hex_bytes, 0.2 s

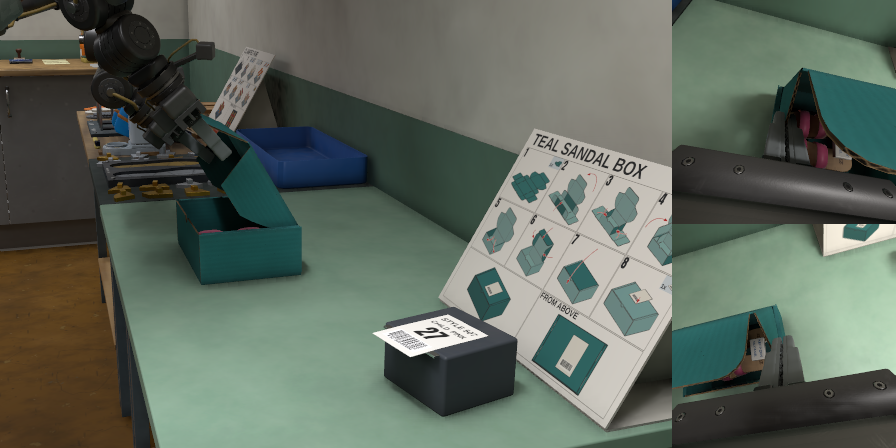R -175 238 1252, 61 77 20, 31 0 -95, 2. L -237 294 1498, 73 65 23, 31 0 -95, 2. Base. Camera 463, 0 27 96, 100 -1 0

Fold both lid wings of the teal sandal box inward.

9527746AC7FB56E7F1FFF801804800800800800FFF800800800
